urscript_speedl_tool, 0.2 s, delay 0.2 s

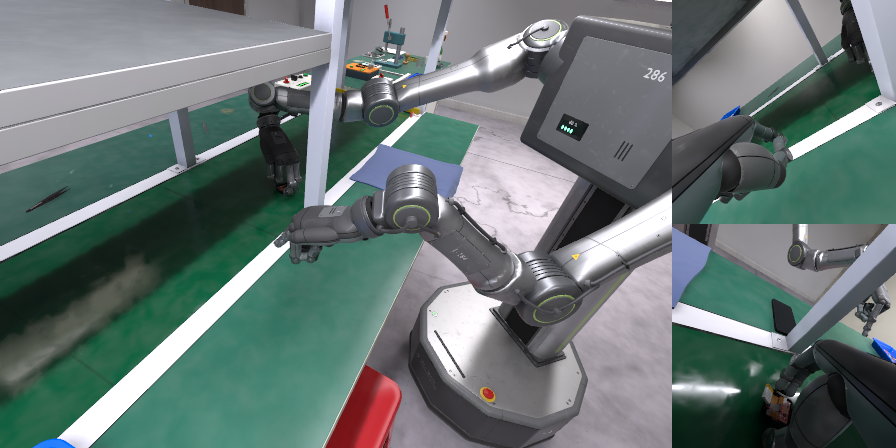R -95 512 844, -1 100 -2, 56 -1 -83, 50, tips 17 16 148, 28 85 149, 7 85 149, -12 48 79, -26 47 71. L -6 440 459, -17 98 4, 93 17 -32, 0, tips 39 -93 112, 34 -126 148, 7 -48 76, -12 -45 70, -26 -45 65. Camera 530, 6 60 80, 99 -10 0

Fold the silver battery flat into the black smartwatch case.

speedl(in_tool([0.000, 0.000, 0.000, 0.00, 0.00, 0.00]), a=5) # right
rq_move(161) # right
set_thumb([0.000, 0.000, 0.000]) # right
set_index([0.000, -0.016, 0.000]) # right
set_middle([0.000, -0.015, 0.000]) # right
set_ring([0.000, 0.000, 0.000]) # right
set_little([0.000, 0.000, 0.000]) # right
speedl(in_tool([0.000, 0.000, 0.000, 0.00, 0.00, 0.00]), a=5) # left
rq_move(255) # left
set_thumb([0.000, 0.000, 0.000]) # left
set_index([0.000, 0.000, 0.000]) # left
set_middle([0.000, 0.000, 0.000]) # left
set_ring([0.000, 0.000, 0.000]) # left
set_little([0.000, 0.000, 0.000]) # left
